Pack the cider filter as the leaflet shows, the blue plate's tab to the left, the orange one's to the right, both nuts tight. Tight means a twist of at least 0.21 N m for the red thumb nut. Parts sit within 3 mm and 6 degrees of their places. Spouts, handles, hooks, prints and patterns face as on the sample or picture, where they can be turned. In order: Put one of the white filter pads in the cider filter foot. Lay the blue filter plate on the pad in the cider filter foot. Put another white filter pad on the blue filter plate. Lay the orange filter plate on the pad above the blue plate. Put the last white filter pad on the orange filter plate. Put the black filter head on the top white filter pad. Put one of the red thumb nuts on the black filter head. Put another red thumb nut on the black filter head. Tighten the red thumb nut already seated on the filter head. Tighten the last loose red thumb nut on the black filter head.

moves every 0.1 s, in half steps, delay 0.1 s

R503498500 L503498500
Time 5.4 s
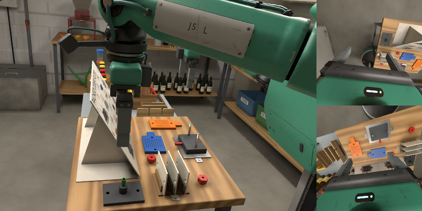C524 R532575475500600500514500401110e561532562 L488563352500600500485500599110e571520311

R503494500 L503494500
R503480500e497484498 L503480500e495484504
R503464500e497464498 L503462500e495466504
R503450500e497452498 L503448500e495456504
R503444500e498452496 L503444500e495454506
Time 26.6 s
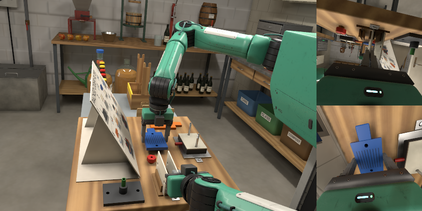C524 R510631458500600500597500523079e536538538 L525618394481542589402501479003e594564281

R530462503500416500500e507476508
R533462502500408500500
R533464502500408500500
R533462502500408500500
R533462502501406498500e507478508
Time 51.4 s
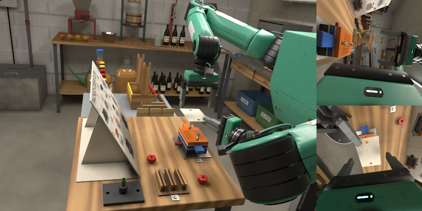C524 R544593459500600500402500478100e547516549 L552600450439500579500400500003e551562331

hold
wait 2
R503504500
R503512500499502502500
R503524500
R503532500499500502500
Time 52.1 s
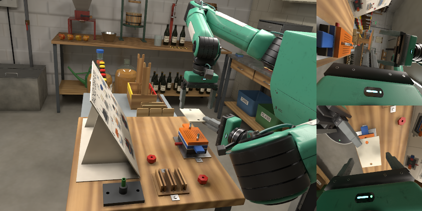C524 R544594459500600499402500479100e547517549 L552600450439500579500400500003e551562330

R503532500499500502500
R503526500
R503516500499500502500
R501508498
hold
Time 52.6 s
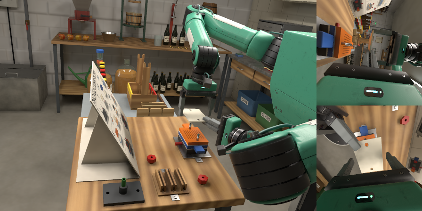C524 R544601459499600498402498479100e546521549 L552600450439500579500400500003e551562330

hold
R503498500500500500475
hold
hold
hold
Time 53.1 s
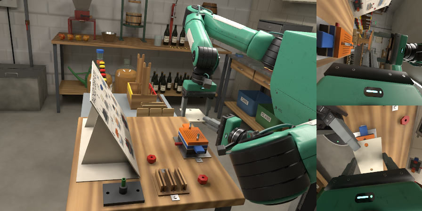C524 R544602459499600498402498479079e546521549 L552600450439500579500400500003e551562330

hold
hold
L503498500500500500519
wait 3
L505498494
L510500487
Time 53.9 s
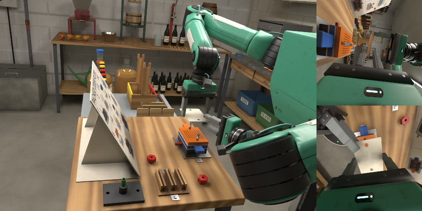C524 R544602459499600498402498479079e546521549 L552599450439500579500400500022e551562331

R504502498 L515500476497502500500e513500470
R504506498502500501500 L520500463494506501500e528504446
R507516498 L504504451482518507500e531458421
R512526497503500500500 L466512442462536514500e530382420
R511534498e486512485 L434516438446548520524e533332432
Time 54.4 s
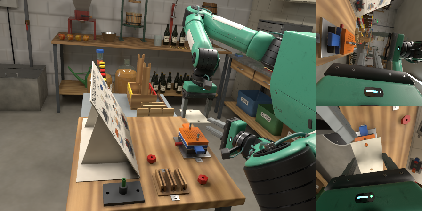C524 R544604459498600499402498479079e545522548 L555600443443504582502400506022e555559320

R510536500501502498500 L422518437440554520500e535344449
R507530500 L428516442444550518500e541410451
R506518499 L448514456456538512500e542496447
R504506498 L465510469468526509500
R504502498 L470510473474520508500
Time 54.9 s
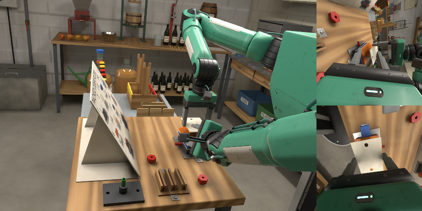C524 R546612459499600500402499480079e543525546 L538605430478537590530414542046e564532305

R503504500 L468512466474518508500
R500504500 L474508471477522508500
R500504503 L459510465466532512500e494530511
L433516446450548517500
L416518428437558521500
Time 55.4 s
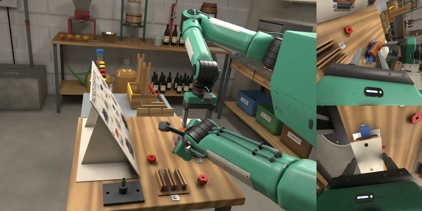C524 R546613459499600500402499479079e542526546 L528608421491558581547431554046e572553296

L410516421433560523500
L406516418431560523500e432434579
L404516414431560523500e433436590
L408514419435556521500e446448587
L413514426440550520500e452462584
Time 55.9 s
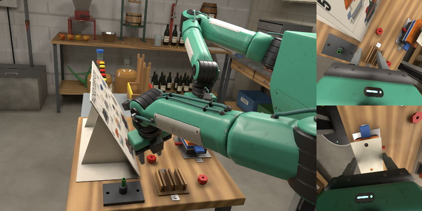C524 R546613459499600500402499479079e542526546 L503613401507593535586476545046e558542313

L434518444454538518500e467478565
L461520466472524511500
L486524482485512506500
L496516492
L501510498
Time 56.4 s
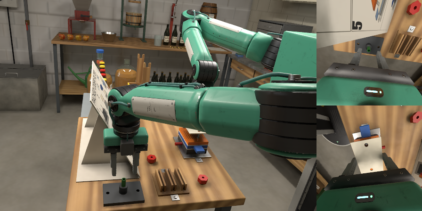C524 R546613459499600500402499480079e542526546 L488619389501600501598499521046e551537326

L501506498
hold
hold
R503500500
R503504500 L503504500
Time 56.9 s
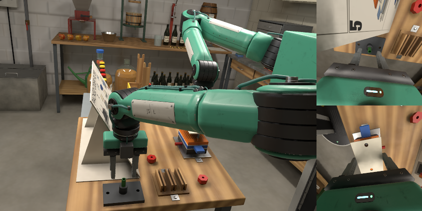C524 R546613459499600500402499480079e542526546 L488621389500600500598500521046e551538326

R503510500 L503514500
R503518500501500498500 L503528500
R501524498 L504540498500498500500
R501524498 L504544498
R503520500 L504540498e494522511
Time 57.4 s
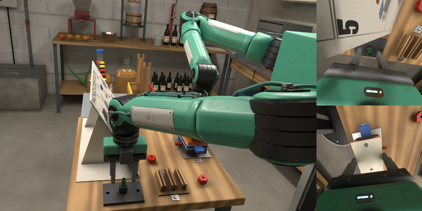C524 R546617459500600500402500479079e541528545 L488626389500600500598500522046e550541327

R503512500 L503526500
R503506500 L503514500
hold
hold
hold
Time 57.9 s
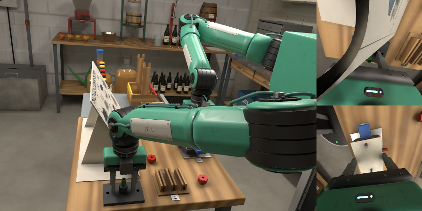C524 R546620459500600500402500479079e541531544 L488633389500600500598500522046e550544328

L503498500502498501460
L503498500502498501460
L501498498500500500462
hold
L503498500
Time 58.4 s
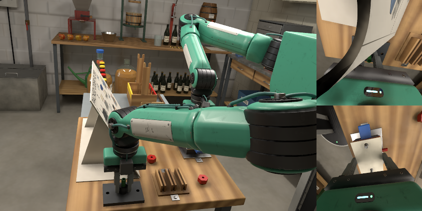C524 R546620459500600500402500479079e541531544 L488633389500600500597500523023e550544327

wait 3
L503494500
R501500498 L503488500
R501502498 L501464498
R503502500502500501521 L504440501499498502500
L521418505499488502500e506454489
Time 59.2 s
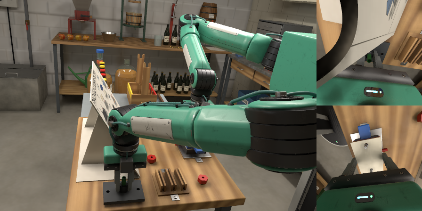C524 R546621459500600500402500479079e541531544 L488630389500600500597500523023e550543327

R503496500 L544416515500476500500e509448484
R503486500 L570424530500458500500e513446482
R503474500 L591442545500444500500e512456487
R499454504 L593458566500434500500e501464508
R491438516 L581470585500432500500e488468536
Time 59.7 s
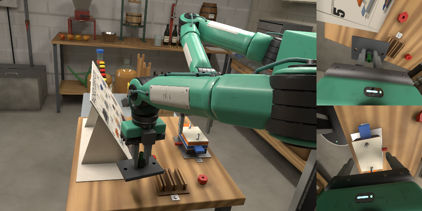C524 R546618459500600501402500479100e541529544 L501612395499600500587501549023e553530322

R473442547 L567486604501432498500e475478564
R453454580 L556496616500432500500
R439464602e583498594 L553498624500432500500
R436468610e586506589 L552498625502432501500
R435468608500500500500e581510572 L552498621502432501500
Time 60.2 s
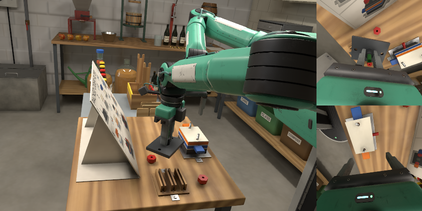C524 R537605474500600501402500479100e555524561 L519608422500600500542500591023e548523339

R435466608 L552498618502432501500
R436466607 L549498609502438501500
R437468605 L543498594502446501500e494498592
R441472593 L529498561502464501500e498496563
R451476576 L516498532502482501500
